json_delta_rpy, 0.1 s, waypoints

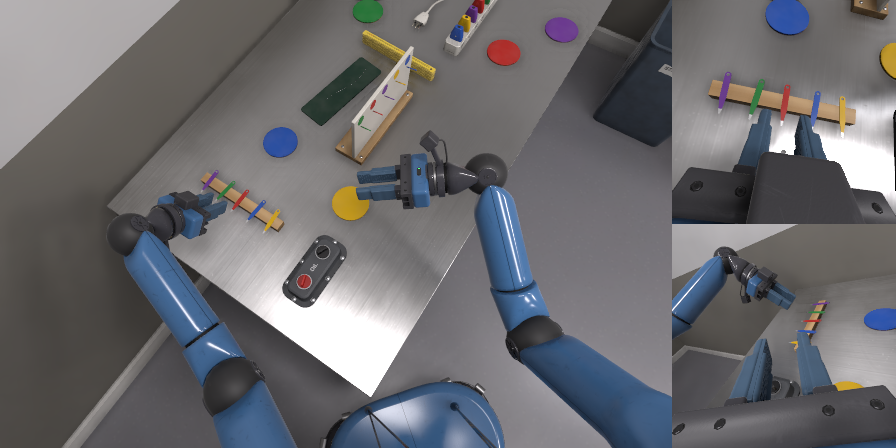R 639 -4 200, 32 92 -22, 91 -36 -20, 29. L 751 303 98, 44 -53 -72, -77 -64 0, 28. Base. Camera 295 127 934, 36 -7 -93, -30 -95 -4

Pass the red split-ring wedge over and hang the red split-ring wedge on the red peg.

{"right": {"position": {"x": -0.5, "y": -0.4, "z": -13.8}, "rotation": {"roll": -0.7, "pitch": 0.5, "yaw": -0.3}}, "left": {"position": {"x": 0.3, "y": 0.2, "z": -13.2}, "rotation": {"roll": 0.2, "pitch": -0.2, "yaw": -0.1}}, "base": {"forward": 0.1, "left": 0.0, "turn_left": 0.0}}
